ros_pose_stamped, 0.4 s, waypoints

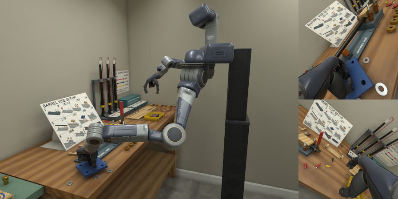R 443 -183 275, 0 -1 -100, 100 0 0, 69, tips 15 5 125, 24 89 126, 6 89 126, -10 40 66, -21 39 59. L 507 451 25, 7 -4 -100, -85 52 -8, 4, tips 19 -32 107, 18 -57 109, 6 -45 63, -10 -42 56, -22 -42 51. Base. Camera -59 1120 501, 37 -91 -20, -93 -37 -2
right_pose: {position: {x: 0.4434, y: -0.1826, z: 0.2751}, orientation: {x: 0.708, y: 0.706, z: -0.002, w: 0.003}}
right_gripper: {position: 0.0689}
right_thumb: {thumb_x: 0.0149, thumb_y: 0.0050, thumb_z: 0.1246}
right_index: {index_x: 0.0240, index_y: 0.0889, index_z: 0.1258}
right_middle: {middle_x: 0.0062, middle_y: 0.0890, middle_z: 0.1258}
right_ring: {ring_x: -0.0098, ring_y: 0.0400, ring_z: 0.0659}
right_little: {little_x: -0.0211, little_y: 0.0392, little_z: 0.0594}
left_pose: {position: {x: 0.5069, y: 0.4509, z: 0.0248}, orientation: {x: -0.490, y: 0.871, z: -0.035, w: 0.018}}
left_gripper: {position: 0.0041}
left_thumb: {thumb_x: 0.0191, thumb_y: -0.0320, thumb_z: 0.1072}
left_index: {index_x: 0.0183, index_y: -0.0569, index_z: 0.1090}
left_middle: {middle_x: 0.0063, middle_y: -0.0453, middle_z: 0.0625}
left_ring: {ring_x: -0.0099, ring_y: -0.0422, ring_z: 0.0562}
left_little: {little_x: -0.0218, little_y: -0.0418, little_z: 0.0511}
base: {forward: 0.0000, left: 0.0000, turn_left: 0.000}

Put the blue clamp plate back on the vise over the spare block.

right_pose: {position: {x: 0.4427, y: -0.1832, z: 0.2752}, orientation: {x: 0.709, y: 0.705, z: -0.005, w: 0.007}}
right_thumb: {thumb_x: 0.0149, thumb_y: 0.0043, thumb_z: 0.1246}
right_index: {index_x: 0.0241, index_y: 0.0887, index_z: 0.1258}
right_middle: {middle_x: 0.0062, middle_y: 0.0891, middle_z: 0.1258}
right_ring: {ring_x: -0.0098, ring_y: 0.0399, ring_z: 0.0658}
right_little: {little_x: -0.0208, little_y: 0.0393, little_z: 0.0594}
left_pose: {position: {x: 0.4988, y: 0.4510, z: 0.0390}, orientation: {x: -0.491, y: 0.870, z: -0.034, w: 0.019}}
left_gripper: {position: 0.0000}
left_thumb: {thumb_x: 0.0198, thumb_y: -0.0495, thumb_z: 0.0962}
left_index: {index_x: 0.0239, index_y: -0.0341, index_z: 0.0925}
left_middle: {middle_x: 0.0063, middle_y: -0.0454, middle_z: 0.0625}
left_ring: {ring_x: -0.0095, ring_y: -0.0410, ring_z: 0.0572}
left_little: {little_x: -0.0207, little_y: -0.0400, little_z: 0.0525}
base: {forward: 0.0000, left: 0.0003, turn_left: 0.001}
